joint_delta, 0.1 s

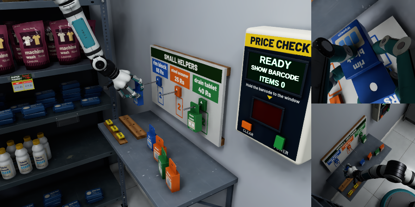R joints -8 62 96 28 -24 -14, 748 54 219, 69 -9 -72, 71 -10 70, 38, tips 0 -27 145, 33 -10 147, 16 22 145, -16 22 144, -33 -10 147. Torso joints 981. Base. Camera 120 -956 663, 54 74 -40, 80 -60 -3

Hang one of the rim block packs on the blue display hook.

R507513462516523475485t500506498i485503494m502495500r498495499l516502493 B500500500
